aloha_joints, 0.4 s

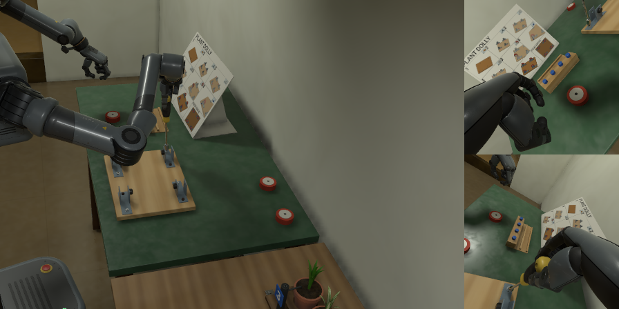R joints 55 46 -43 103 77 -71 -2, 595 -43 1042, -4 1 -100, 50 87 -1, 24, tips 20 27 126, 25 66 126, 6 68 121, -14 43 56. L joints 30 107 -54 123 93 -24 -2, 495 373 946, 1 1 -100, -86 50 0, 8, tips 17 -29 107, 25 -64 109, 6 -44 75, -13 -40 67. Torso joints 686. Base. Camera -148 -1535 2022, 47 67 -58, 85 -52 9
[0.516, 1.873, -0.936, 2.150, 1.629, -0.412, -0.042, 0.08, 0.017, -0.029, 0.107, 0.025, -0.064, 0.109, 0.006, -0.044, 0.075, -0.013, -0.040, 0.067, 0.965, 0.805, -0.743, 1.800, 1.345, -1.234, -0.027, 0.25, 0.020, 0.027, 0.126, 0.025, 0.066, 0.126, 0.006, 0.068, 0.121, -0.014, 0.043, 0.056, 0.686, 0.000, 0.000, 0.000]

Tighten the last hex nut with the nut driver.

[0.516, 1.874, -0.936, 2.150, 1.632, -0.410, -0.045, 0.09, 0.017, -0.029, 0.107, 0.026, -0.064, 0.109, 0.006, -0.044, 0.075, -0.013, -0.040, 0.067, 1.188, 0.577, -0.727, 1.251, 1.791, -1.667, -1.101, 0.09, 0.025, 0.069, 0.108, 0.023, 0.043, 0.117, 0.006, 0.049, 0.112, -0.014, 0.043, 0.056, 0.686, 0.000, 0.000, 0.000]
